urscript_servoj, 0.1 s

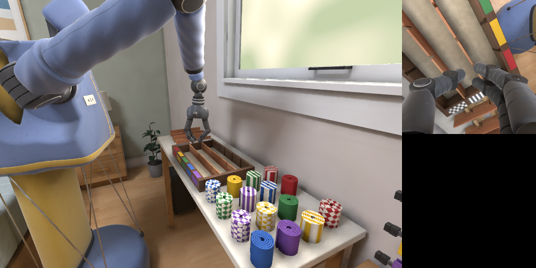R joints 116 21 -116 119 -63 18 25, 612 -7 107, -8 2 -100, -94 34 8, 13, tips 0 -18 177, 15 17 178, -15 17 178. Torso joints 587. Base. Camera 530 -929 434, 11 94 -31, 99 -12 -3
servoj([2.0253, 0.3657, -2.0241, 2.0696, -1.1001, 0.3114, 0.4414])
rq_move(234)
set_thumb([0.000, -0.018, 0.177])
set_index([0.015, 0.017, 0.178])
set_middle([-0.015, 0.017, 0.178])
set_torso([0.587])
set_base([0.000, 0.000, 0.0000])

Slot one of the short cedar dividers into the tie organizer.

servoj([2.0064, 0.3402, -1.9932, 2.0634, -1.0973, 0.2957, 0.6200])
set_index([0.015, 0.016, 0.178])
set_middle([-0.015, 0.016, 0.178])
set_base([0.000, 0.000, 0.0001])
